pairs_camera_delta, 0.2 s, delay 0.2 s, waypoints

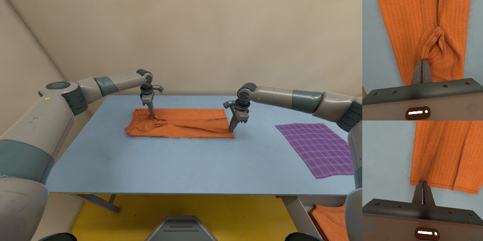R 306 52 740, 0 71 71, -1 -71 71, 4. L -194 -45 818, 0 71 70, 0 70 -71, 2. Base. Head 0 45. Camera 1418, 0 -70 -71

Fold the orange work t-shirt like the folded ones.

R: position x=+0 y=+5 z=+6 rotation rx=+0.4 ry=+0.1 rz=+0.0 grip=-4 | L: position x=+0 y=+12 z=+17 rotation rx=+0.6 ry=-0.1 rz=-0.1 grip=-2 | base forward=+1 left=+0 turn_left=+0.0
